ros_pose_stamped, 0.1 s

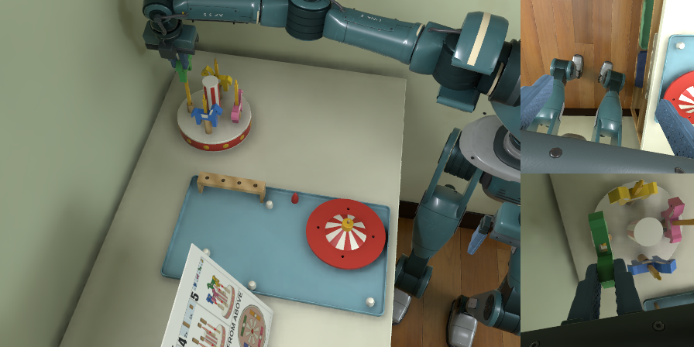R 109 -828 1018, -23 -4 -97, -22 98 1, 15. L 349 -47 1060, 0 0 -100, 0 -100 0, 110. Base. Camera 877 -272 1870, -53 -24 -82, -40 91 -1
right_pose: {position: {x: 0.1085, y: -0.8276, z: 1.0175}, orientation: {x: 0.108, y: -0.987, z: 0.009, w: 0.116}}
right_gripper: {position: 0.0153}
left_pose: {position: {x: 0.3494, y: -0.0466, z: 1.0605}, orientation: {x: 1.000, y: 0.000, z: 0.000, w: 0.000}}
left_gripper: {position: 0.1100}
base: {forward: 0.0000, left: 0.0000, turn_left: 0.000}

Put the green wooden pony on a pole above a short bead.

right_pose: {position: {x: 0.1085, y: -0.8291, z: 1.0051}, orientation: {x: 0.112, y: -0.987, z: 0.013, w: 0.113}}
right_gripper: {position: 0.0002}
left_pose: {position: {x: 0.3493, y: -0.0467, z: 1.0605}, orientation: {x: 1.000, y: 0.000, z: 0.000, w: 0.000}}
base: {forward: 0.0000, left: -0.0001, turn_left: 0.000}
